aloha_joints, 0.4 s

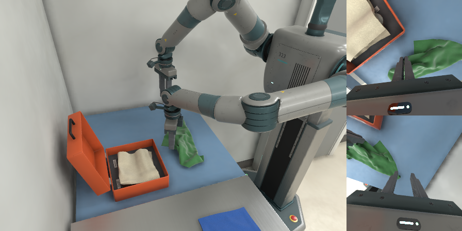R joints 129 -15 140 118 64 44 103, 513 -378 168, 0 0 -100, 5 -100 0, 44. L joints 86 -7 -102 69 -89 77 -141, 602 -159 49, 0 0 -100, -61 -79 1, 4. Torso joints 750. Base. Camera 1002 503 749, -43 -70 -57, -86 51 2
[1.507, -0.122, -1.784, 1.210, -1.557, 1.351, -2.466, 0.03, 2.252, -0.261, 2.442, 2.053, 1.110, 0.769, 1.800, 0.34, 0.750, 0.000, 0.000, 0.000]

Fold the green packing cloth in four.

[1.502, -0.154, -1.780, 1.137, -1.551, 1.357, -2.512, 0.05, 2.250, -0.259, 2.442, 2.050, 1.109, 0.771, 1.802, 0.34, 0.750, -0.007, 0.005, 0.000]
